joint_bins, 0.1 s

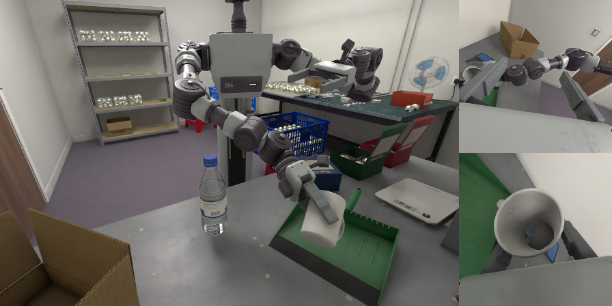R joints 72 4 -101 62 -7 -39 -152, 760 90 118, 84 28 -46, 51 -16 84, 70. L joints 33 60 -13 129 -45 10 -88, 486 134 377, 43 -89 -18, -88 -46 16, 104. Torso joints 690. Camera 1099 -145 451, -91 8 -40, 10 99 -2

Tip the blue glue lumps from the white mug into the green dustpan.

128 128 128 128 128 128 128 150 128 128 128 128 128 128 128 255 128
